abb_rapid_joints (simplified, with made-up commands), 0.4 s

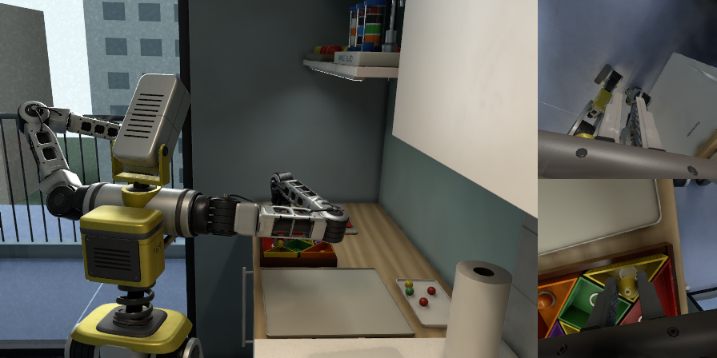R joints 66 68 -60 113 -93 104 30, 378 -321 83, -7 -2 -100, -21 98 0, 24. L joints -28 141 51 123 -48 75 -94, 321 159 220, 0 1 -100, 42 -91 0, 14. Torso joints 421. Base. Camera -997 -528 697, 95 17 -27, 19 -98 2
T_ROB_R: MoveAbsJ [65.5,68.3,-59.7,113.0,-93.1,103.9,30.0], v10, fine, tool0;
T_ROB_R: g_MoveTo 23.7;
T_ROB_L: MoveAbsJ [-28.2,140.5,51.1,123.3,-48.2,75.4,-93.6], v10, fine, tool0;
T_ROB_L: g_MoveTo 14.0;
Set_torso [420.8];
Set_base [0.0,0.0,0.0];

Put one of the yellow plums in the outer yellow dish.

T_ROB_R: MoveAbsJ [62.7,68.5,-61.0,112.7,-96.0,100.3,29.9], v80, fine, tool0;
T_ROB_R: g_MoveTo 21.8;
